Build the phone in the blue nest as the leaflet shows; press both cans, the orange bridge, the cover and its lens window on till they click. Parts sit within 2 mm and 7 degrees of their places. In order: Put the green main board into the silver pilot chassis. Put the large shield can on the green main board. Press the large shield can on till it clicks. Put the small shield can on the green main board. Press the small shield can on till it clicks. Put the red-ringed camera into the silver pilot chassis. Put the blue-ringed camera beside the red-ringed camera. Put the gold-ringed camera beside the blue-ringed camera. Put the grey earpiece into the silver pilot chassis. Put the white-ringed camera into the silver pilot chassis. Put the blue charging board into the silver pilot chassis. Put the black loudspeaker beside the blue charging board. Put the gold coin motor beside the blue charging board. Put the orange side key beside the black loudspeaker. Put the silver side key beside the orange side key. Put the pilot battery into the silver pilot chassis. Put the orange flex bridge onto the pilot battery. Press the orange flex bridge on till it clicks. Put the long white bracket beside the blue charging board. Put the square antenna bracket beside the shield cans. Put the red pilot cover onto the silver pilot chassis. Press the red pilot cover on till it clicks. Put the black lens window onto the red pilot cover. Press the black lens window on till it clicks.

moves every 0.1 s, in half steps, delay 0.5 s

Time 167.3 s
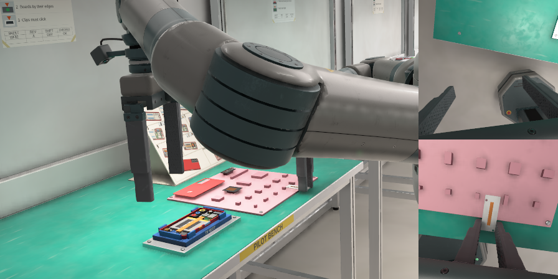C512 R562614610500600500557500582026e629543662 L482556450500600500526500597128e514515376

R413478413
R408490407e340500466
R409496404e347498458
R409498404
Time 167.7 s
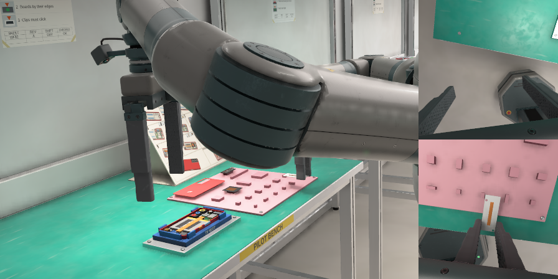C512 R560604607500600500557500582026e626541662 L482556450500600500526500597128e514515376

R407498405
R407498405
R407498405
R409498404
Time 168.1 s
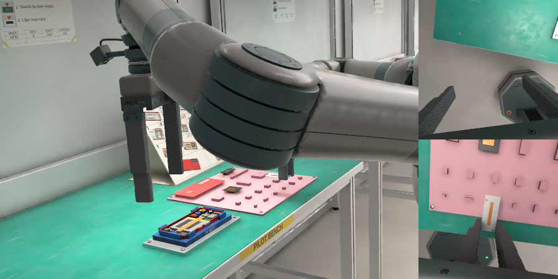C512 R545601593501600500557499582026e602541659 L481556450500600500526500597128e514515376

R410500406
R408500407
R408500407
R407498405
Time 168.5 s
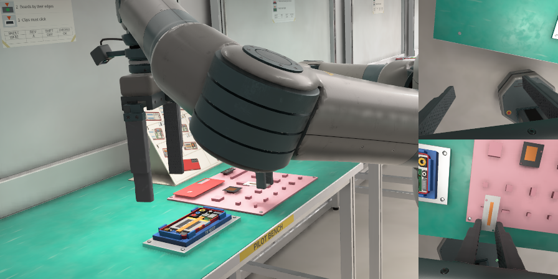C512 R529601578501600500557499582026e578541650 L481556450500600500526500597128e514515376

R407498405
R408498407e422494401
R408498407
R411502410
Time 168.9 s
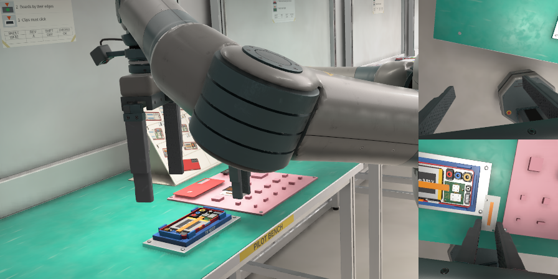C512 R514601562501600500557499582026e558542636 L481556449500600500526500597128e514515376

R414510415
R428518429
R450528453
R473528476
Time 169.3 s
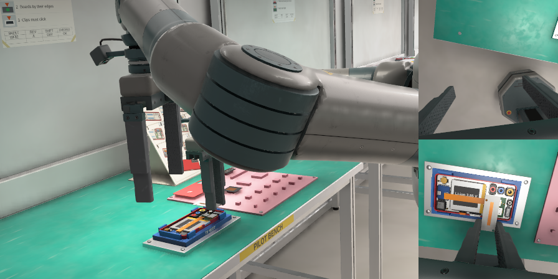C512 R498601546502600500557499582026e543541620 L481556449500600500526500597128e514515376

R491518492
hold
hold
hold
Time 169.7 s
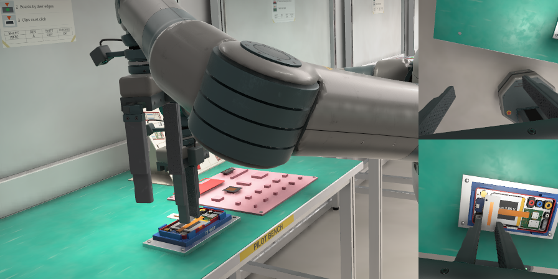C512 R484603532501600500557499582026e532541603 L481556449500600500526500597128e515514376

hold
hold
R502498503
R504498505
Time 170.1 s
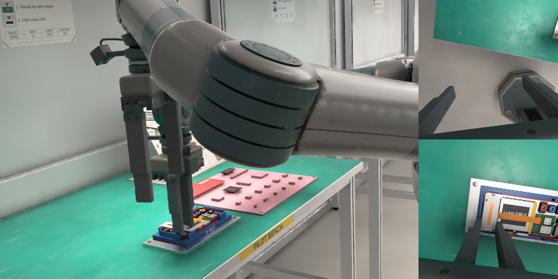C512 R481606530500600500557500582026e530543599 L481556449500600500526500597128e514514376

hold
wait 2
R501500502
R501502502
R501504502
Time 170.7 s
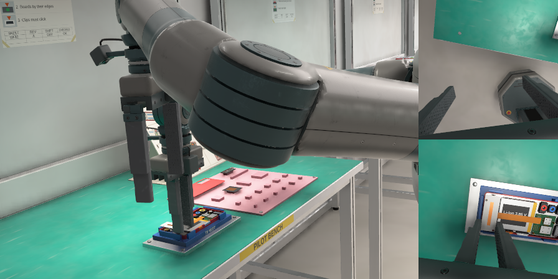C512 R481606530500600500557500582026e531544599 L481556449500600500526500597128e515514376

R503506500
hold
R503502500
hold
hold
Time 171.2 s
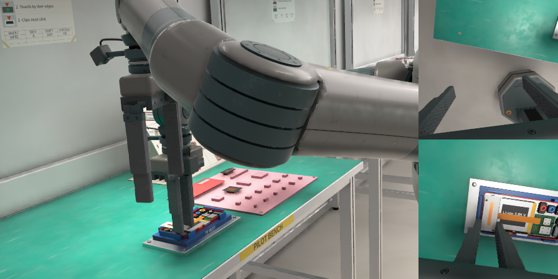C512 R481606530500600500557500582026e531544599 L481556449500600500526500597128e515514376

R501498502500500500510
R501498502500500500504
hold
hold
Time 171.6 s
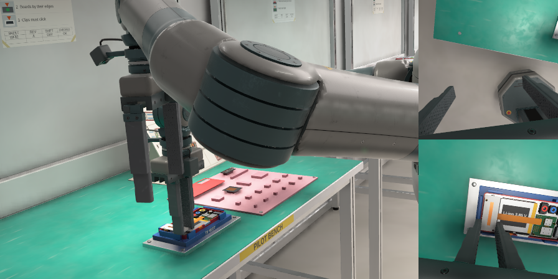C512 R481607530500600500557500582026e531544599 L481556449500600500526500597128e515514376

R504490505
R507474509
R514464530
R523462561
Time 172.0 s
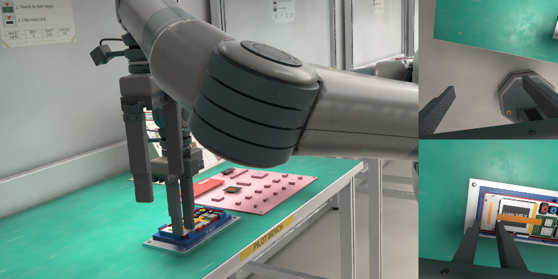C512 R481608530500600500557500582030e531544599 L481556449500600500526500597128e515514376

R535470592
R542480614
R545490625500500500522e565498601
R548496628e574500602
R548498628e578500599
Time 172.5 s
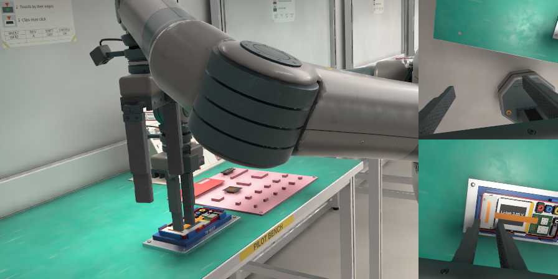C512 R482605531500600500557500582030e531543601 L481556449500600500526500597128e515514376

R548500628e582502593
R548500628e585504588
R546498629e583500579
R548498628e587498574
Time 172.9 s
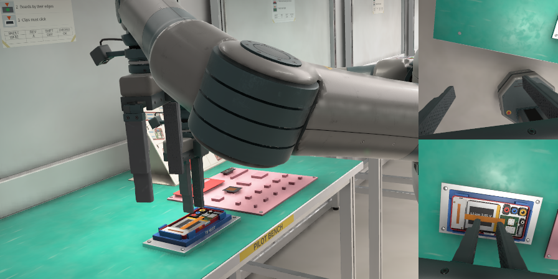C512 R488601548500600500557500582032e540542616 L481556450500600500526500597128e514514376

R548498628
R547496626
R548500628
R544508623
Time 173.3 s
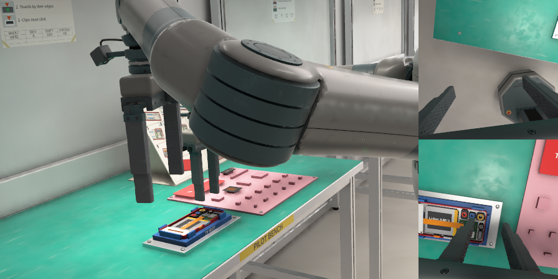C512 R495601570500600500557500582052e554542632 L481556449500600500526500597128e515514375

R542520615
R534534591
R523542558
R512538528
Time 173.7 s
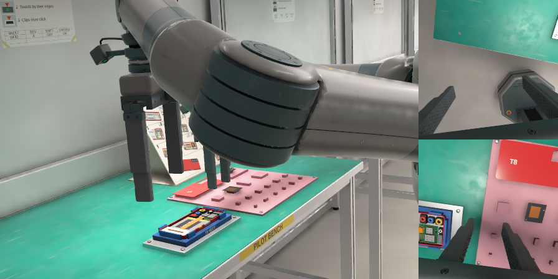C512 R503601591500600500557500582052e569541645 L481556450500600500526500597128e515514376

hold
R502508503
hold
hold
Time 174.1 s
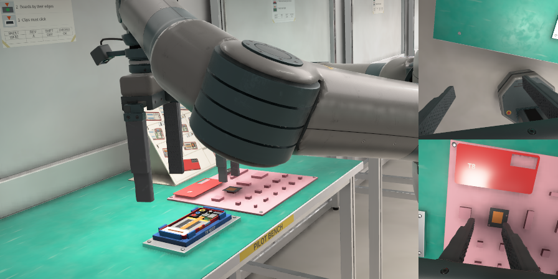C512 R510604611500600499557500582052e584543653 L482556450500600500526500597128e515514376

hold
R502498499
hold
R500498497
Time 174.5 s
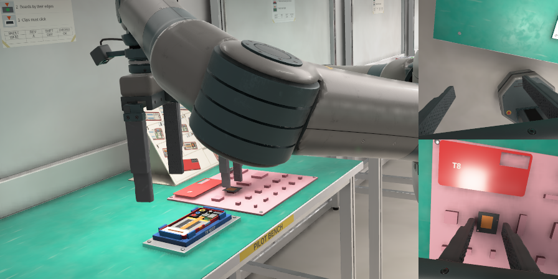C512 R511609615500600500557500582052e587545654 L481556450500600500526500597128e514514376

R499498496
hold
hold
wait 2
R502512499e500502500
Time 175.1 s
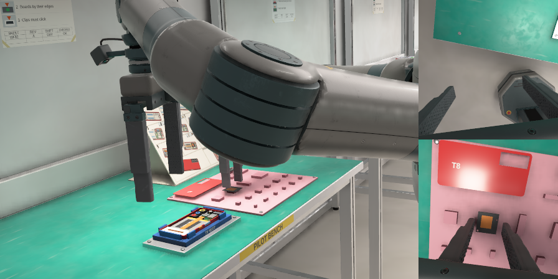C512 R511609615500600500557500582052e587545654 L481556450500600500526500597128e514514376

R502524499e500502500
R503524500e500504500
R503516500e500504500
R502506499e500504500
Re496502498
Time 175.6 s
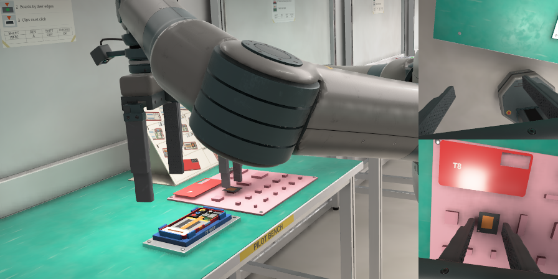C512 R511609614500600500557500582052e586545654 L481556450500600500526500597128e514514376

R502500499
hold
hold
R502498499500500500487
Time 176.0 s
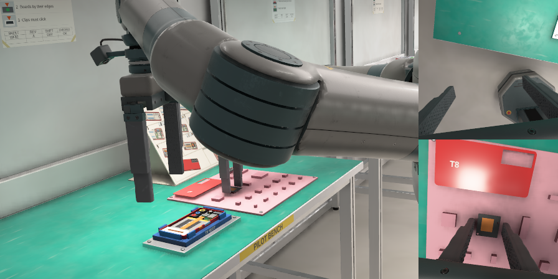C512 R511613614500600500557500582052e587546654 L481556450500600500526500597128e514514376

hold
hold
R503498500500500500496
hold
hold
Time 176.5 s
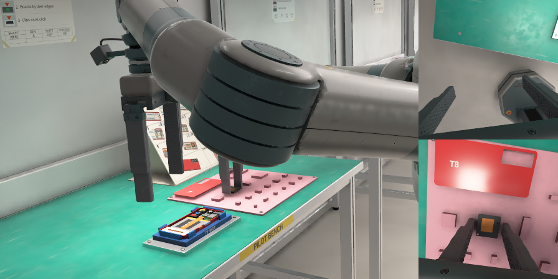C512 R511613614500600500557500582052e587546654 L481556450500600500526500597128e514514376

R502494499
R500482497
R499464493
R494442474
R487430449
R478442418
R472464394
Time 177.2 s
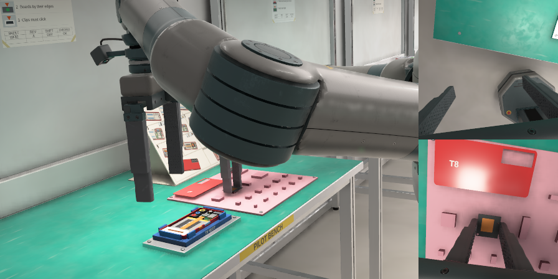C512 R511613614500600500557500582041e587546654 L481556450500600500526500597128e514514376

R470484378
R468494372
R468498370498500501500e412502440
R467498371e409498434
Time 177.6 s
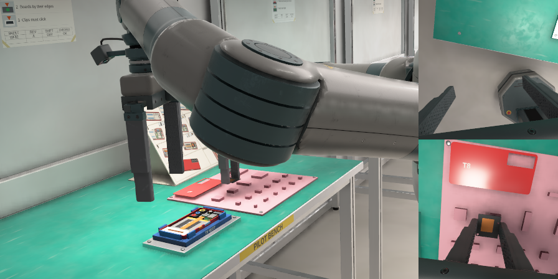C512 R510604609500600500557500582041e584543653 L482556450500600500526500597128e514514376

R468498372
R468500372
R469504377
R473516389
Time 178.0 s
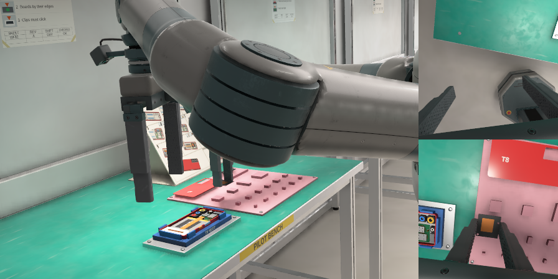C512 R504601589501600500557499582041e570542645 L481556450500600500526500597128e514514376

R482528420
R490534452
R495526478
hold
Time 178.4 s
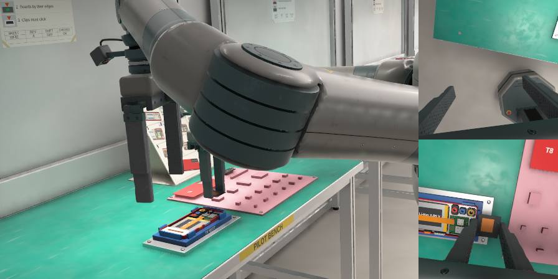C512 R498601568500600500557500582041e555542634 L481556449500600500526500597128e514515376

hold
hold
hold
hold
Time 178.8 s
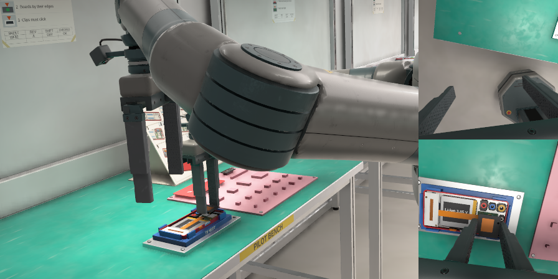C512 R495606555500600500557500582041e545544623 L481556449500600500526500597128e514515376

R502498503
R504498505
hold
R502498503
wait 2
R503502500
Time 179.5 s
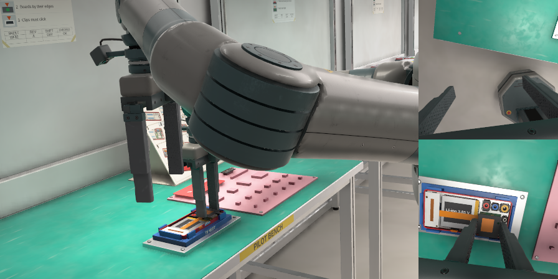C512 R495607554500600500557500582041e545545622 L481556449500600500526500597128e515515376

R503504500
R503508500
R501508502
hold
hold
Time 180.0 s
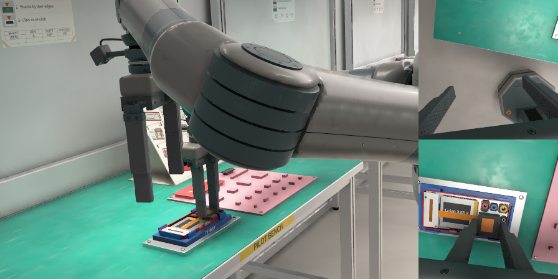C512 R495607554500600500557500582041e545545623 L481556449500600500526500597128e515515376

hold
hold
hold
R504498499
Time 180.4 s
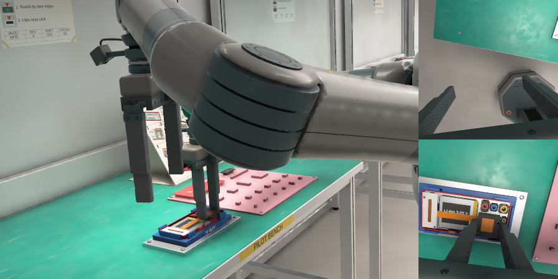C512 R495608554500600500557500582041e545546623 L481556449500600500526500597128e515515376

hold
hold
hold
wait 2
R500498500500500500510
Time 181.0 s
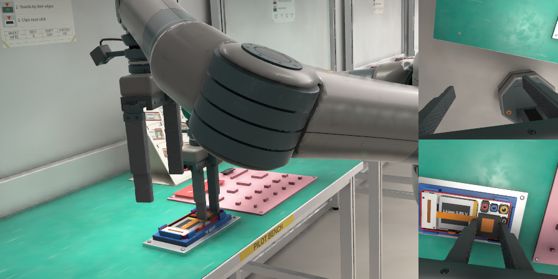C512 R495608554500600500557500582041e545546623 L481556449500600500526500597128e515515376

R500498500500500500503
R500492500
R502484499
R501472504
R502464512
R500464528500492500500
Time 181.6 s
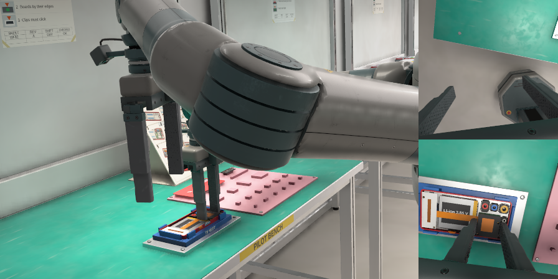C512 R495608554500600500557500582050e545546623 L481556449500600500526500597128e515515376

R497472548500476500500
R495480568500462500500
R495488581500454500500
R494494586500452500540
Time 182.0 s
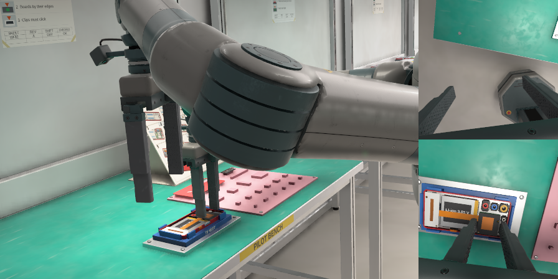C512 R494606554500600500557500582044e545545622 L481556449500600500526500597128e515515376

R494496589500452500540
R492498590500452500530
R492498590501452502500
R492498590501452502500e536494533
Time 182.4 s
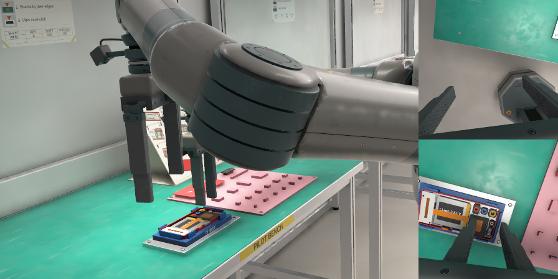C512 R494601562500600500545500589044e548543626 L481556449500600500526500597128e515515376

R494498589501450502500
R494498589500450500500
R494498589500450500500
R493498587500452500500
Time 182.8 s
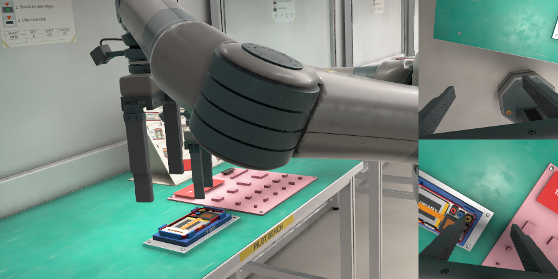C512 R492601577501600499518500598086e555543633 L481556449500600500526500597128e515515376

R493498587501452502500
R493498587501452502500
R494500589501452502500
R493504587501452502500
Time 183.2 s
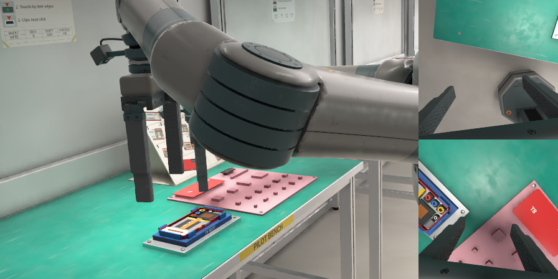C512 R491601592500600499489501599086e561542639 L481556449500600500526500597128e515515376

R493510585501450502500e517496512
R494518573501450502500e508502507
R496528557501450502500e507506505
R500534538500452500500e504514502
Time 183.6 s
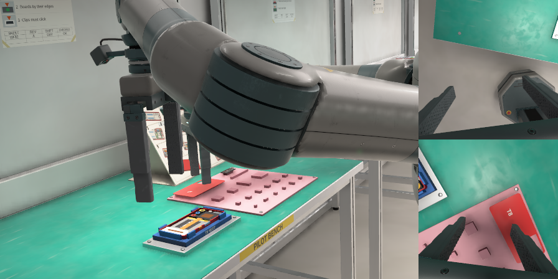C512 R489601607500600499462501592086e566542642 L481556450500600500526500597128e515515376

R501532520500452500500
R499522508501460502500
R501512502
hold
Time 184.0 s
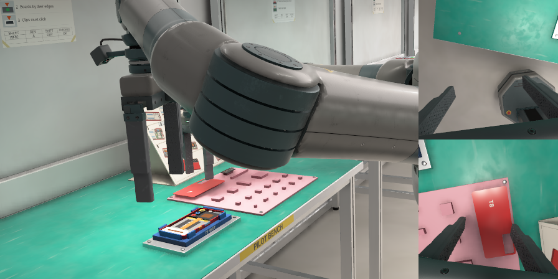C512 R488603621500600499437500578086e569542645 L482556450500600500526500597128e515515376

hold
hold
R502498499500500500500
hold
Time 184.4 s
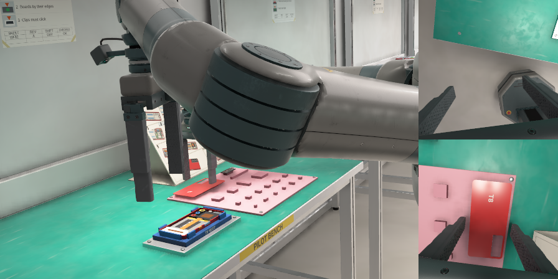C512 R488608625500600499419500559086e570544645 L481556450500600500526500597128e515515376

R502506499
R502518499
R500526500
R500520500500498500500
R502512499
hold
